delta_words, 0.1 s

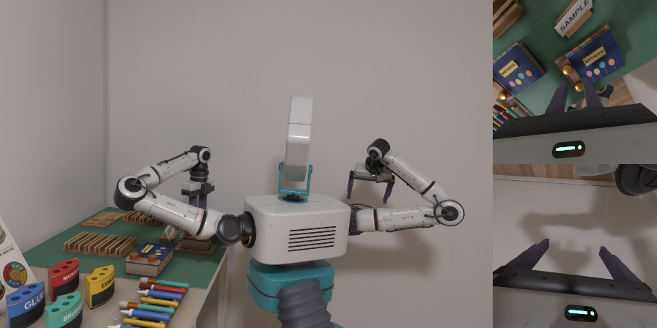R 508 354 1402, 12 82 55, -97 -1 23, 128. L -151 458 1260, 0 100 -1, 55 0 83, 36. Base. Camera 561, 1 17 98, 100 -6 0

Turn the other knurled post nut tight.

R right 0 L left 14 away 2 ccw 26 B500500500
